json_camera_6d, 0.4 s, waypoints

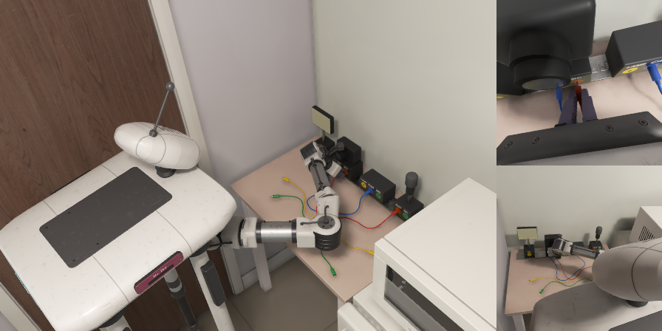R 356 33 1879, 59 35 73, 56 48 -68, 10. Base. Camera 1378, -14 -73 -67
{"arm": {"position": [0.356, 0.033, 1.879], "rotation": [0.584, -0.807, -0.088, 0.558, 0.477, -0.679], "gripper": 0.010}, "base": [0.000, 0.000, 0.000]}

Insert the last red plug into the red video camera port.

{"arm": {"position": [0.367, 0.027, 1.884], "rotation": [0.578, -0.810, -0.097, 0.557, 0.480, -0.678], "gripper": 0.000}, "base": [0.000, 0.000, 0.000]}
